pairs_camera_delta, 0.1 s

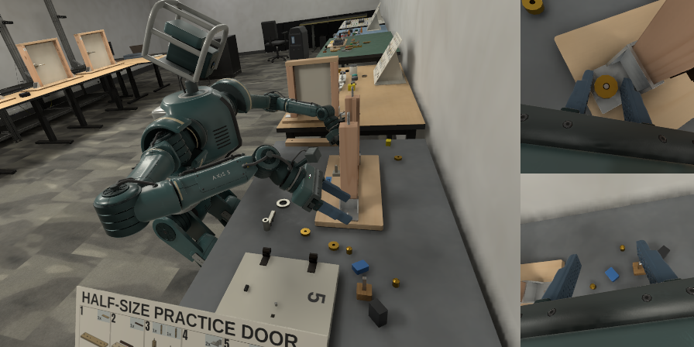R 191 75 700, 87 49 7, -20 49 -85, 75. L 382 -82 1276, 50 84 -19, -81 38 -45, 37. Base. Camera 1378, -14 -87 -48

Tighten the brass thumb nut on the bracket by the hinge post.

R: position x=+0 y=+0 z=+0 | L: position x=+0 y=+1 z=+0 rotation rx=-3.0 ry=-14.6 rz=-7.8 grip=-1 | base forward=+0 left=+0 turn_left=+0.0
